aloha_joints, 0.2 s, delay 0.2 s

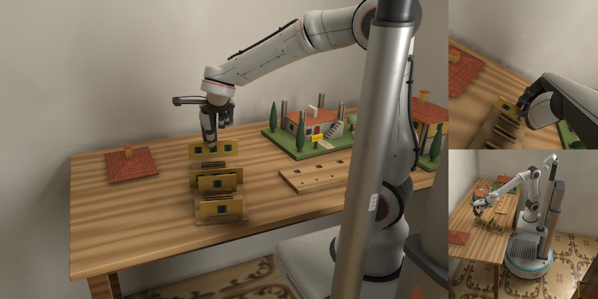R joints -35 1 119 -63 48 70, 561 226 100, 10 -2 -100, 97 -24 10, 0, tips 21 56 176, 33 77 178, 9 77 177, -14 58 84, -30 58 76. Torso joints 374. Base. Camera -460 531 621, 84 -29 -46, -34 -94 -3
[-0.614, 0.011, 2.082, -1.105, 0.834, 1.229, 0.00, 0.021, 0.056, 0.176, 0.033, 0.077, 0.178, 0.009, 0.077, 0.177, -0.014, 0.058, 0.084, -0.030, 0.058, 0.076, 0.374, 0.000, 0.000, 0.000]

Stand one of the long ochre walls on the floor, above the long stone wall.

[-0.453, -0.083, 2.011, -0.893, 0.829, 0.838, 0.00, 0.022, 0.070, 0.171, 0.032, 0.070, 0.176, 0.008, 0.071, 0.174, -0.014, 0.059, 0.081, -0.030, 0.059, 0.073, 0.374, 0.000, 0.000, 0.000]
